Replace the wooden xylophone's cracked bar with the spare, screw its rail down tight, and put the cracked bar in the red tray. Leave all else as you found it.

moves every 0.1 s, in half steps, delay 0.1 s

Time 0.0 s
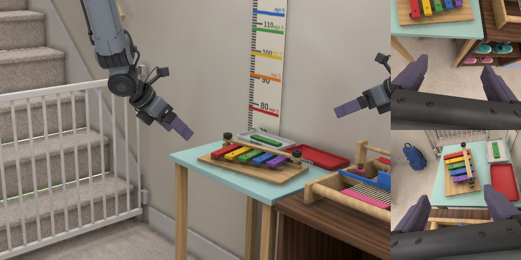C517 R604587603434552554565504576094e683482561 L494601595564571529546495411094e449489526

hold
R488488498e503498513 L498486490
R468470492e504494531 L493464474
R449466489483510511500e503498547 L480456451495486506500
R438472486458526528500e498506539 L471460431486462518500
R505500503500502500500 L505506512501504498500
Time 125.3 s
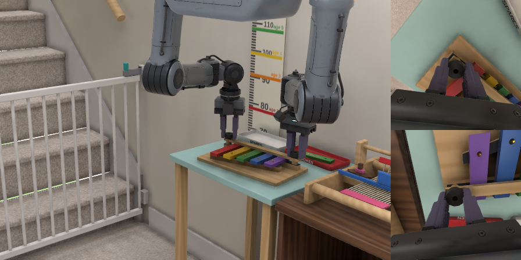C517 R582633636501600501424500565028e571568548 L534633681501600500597499476028e482567614

R499500502500508500500
R499500502499526502500
R499500502499546502500
R497500501502556501500
R496500500502558501500
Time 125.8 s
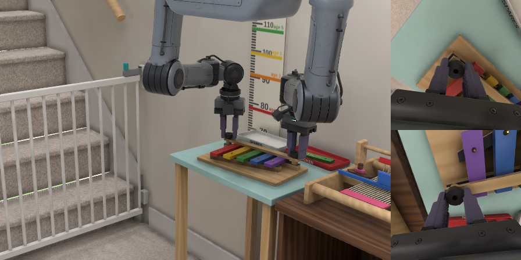C517 R582633637500600500437500577029e570568549 L534633681501600500597499476028e482567614

R495500502500558500500
R495500504500556500500
R493500505502556501500
R493500505502550501500
R492500507502534501500
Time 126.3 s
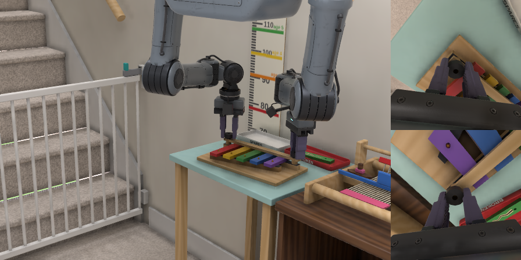C517 R582633636501600500484500599028e569567551 L534633681501600500597499476028e482567614

hold
hold
R495500509502504501540 L500500500500500500540
R495500509502504501540 L500500500500500500540
R495500509502504501540 L500500500500498500540
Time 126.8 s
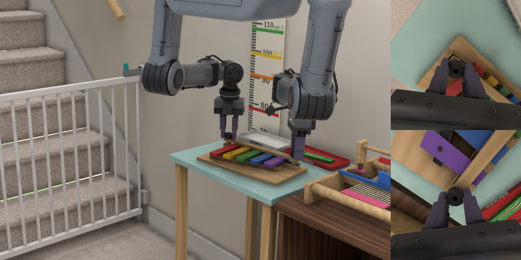C517 R582633636501600500497500600028e569567552 L534633681500600500597500476028e482567614

R495500509502504501540 L500500500500498500540
R497500501502502501540 L500500500500498500540
R501500498500502500540 L500500500500498500540
L500500500500498500540
R500500500500500500500 L500500500500500500540
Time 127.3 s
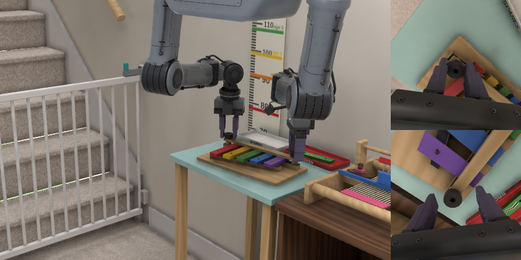C517 R581633637500600501499499600068e568567553 L534633681500600500597500476039e482567614

L500500500500500500540
L500500500500500500527
L500500500
hold
hold
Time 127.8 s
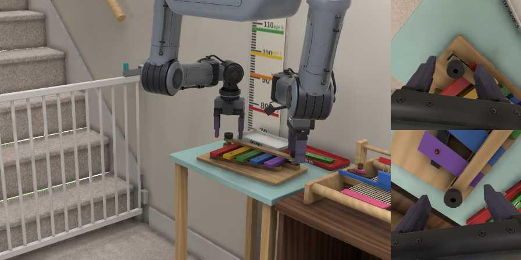C517 R581633637500600501499499600094e568567552 L534633681501600500597500476082e482567614

hold
hold
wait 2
Le505502512
hold
R501484503 L501484503e529502497
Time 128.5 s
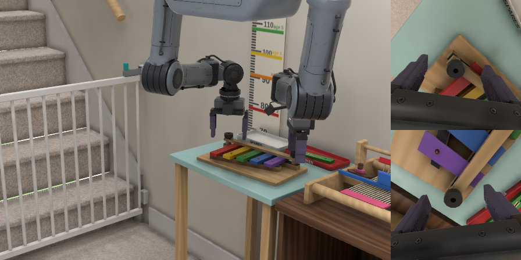C517 R581633636500600501499499600094e568567552 L534633681501600500597500476094e482567615

R500458500 L503458499e560500470
R506442505514500494500 L510440503507498486500e548494451
R511436514532498485500 L516436508521496468500e494488452
R503438520547498479500 L513436514529492457500e416486470
R505440525553498476500 L519438516532492451500e354474481
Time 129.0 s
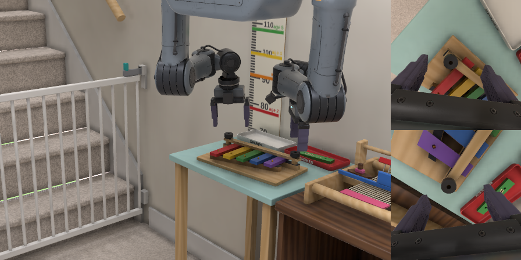C517 R583622638506599513498487599094e573568547 L536621682512599508597490477094e489566607

R509440527554498474500 L525438513530492446500
R512440524554498474500 L526438511527488444500
R512446520546496477500 L520446513521486450500
R509458514533494479500 L512460511515486463500
R505474512521494486500 L507476508507490477500
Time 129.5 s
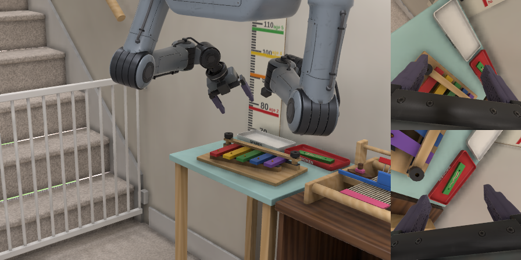C517 R585604645526576559486443581094e564568526 L542604686554576536584449480094e463557594

hold
L499498502
R500500500501500498500
hold
hold
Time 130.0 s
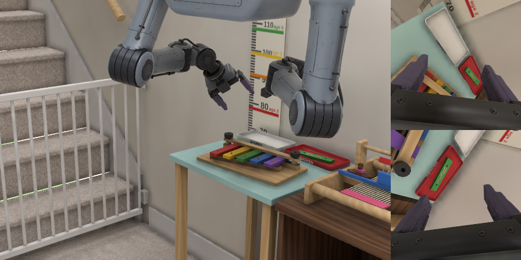C517 R586602646529571564482438577094e564568524 L542602687558571539581444482094e463556592

hold
hold
hold
hold
hold
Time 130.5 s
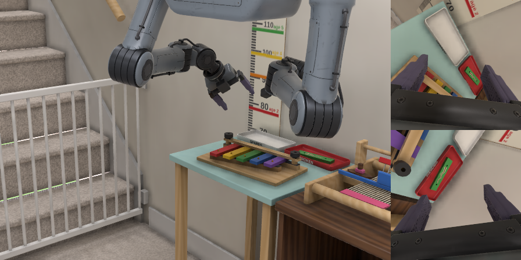C517 R586602646529571564482438577094e565568524 L542602687558571539581444482094e463556592

hold
hold
hold
hold
hold
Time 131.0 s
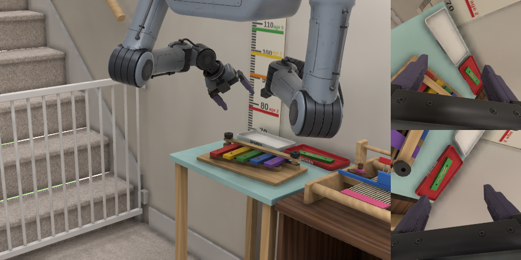C517 R586602646529571564482438577094e565568524 L542602687558571539581444482094e463556592

done
